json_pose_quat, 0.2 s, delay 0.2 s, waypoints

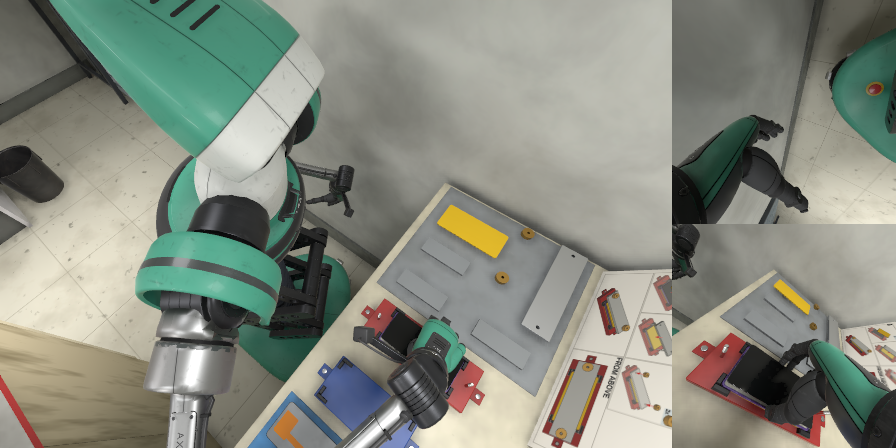R 402 -207 903, 0 0 -100, 54 84 0, 63, tips 16 6 125, 24 83 125, 6 83 125, -10 43 56, -22 42 51. L 96 308 605, -80 -2 -60, -51 -51 69, 96, tips 15 12 123, 21 -106 124, 4 -106 125, -13 -107 122, -28 -104 102. Base. Camera 275 -340 1574, -10 50 -86, 99 13 -4
{"right": {"position": [0.402, -0.207, 0.903], "rotation": [0.000, -0.279, -0.960, -0.002], "gripper": 0.063, "thumb": [0.016, 0.006, 0.125], "index": [0.024, 0.083, 0.125], "middle": [0.006, 0.083, 0.125], "ring": [-0.010, 0.043, 0.056], "little": [-0.022, 0.042, 0.051]}, "left": {"position": [0.096, 0.308, 0.605], "rotation": [0.228, 0.778, -0.441, -0.384], "gripper": 0.096, "thumb": [0.015, 0.012, 0.123], "index": [0.021, -0.106, 0.124], "middle": [0.004, -0.106, 0.125], "ring": [-0.013, -0.107, 0.122], "little": [-0.028, -0.104, 0.102]}, "base": [0.000, 0.000, 0.000]}

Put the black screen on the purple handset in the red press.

{"right": {"position": [0.402, -0.207, 0.896], "rotation": [0.000, -0.279, -0.960, -0.003], "gripper": 0.049, "thumb": [0.016, 0.022, 0.123], "index": [0.023, 0.075, 0.124], "middle": [0.006, 0.078, 0.125]}, "left": {"rotation": [0.231, 0.778, -0.444, -0.380]}}
